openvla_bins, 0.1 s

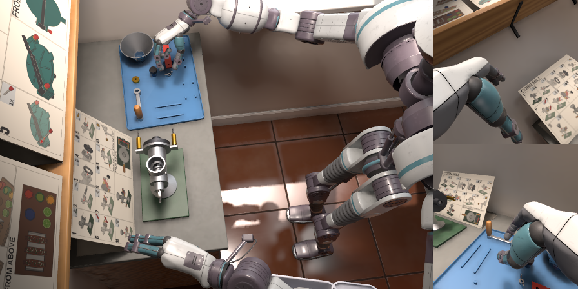R -181 -294 1507, -8 86 51, -93 12 -34, 16, tips 22 32 153, 23 84 154, 9 55 92. L -146 265 994, -62 19 76, 74 47 49, 119, tips 21 14 152, 30 -130 154, 6 -130 154. Base. Camera 2225, 0 -44 -90

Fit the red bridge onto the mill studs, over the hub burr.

126 115 136 142 129 133 36 128 128 128 128 128 128 128 128 128 128 128 128 128 128 128 255 128 128 128 128 128 128 128 128 128 128 128 128
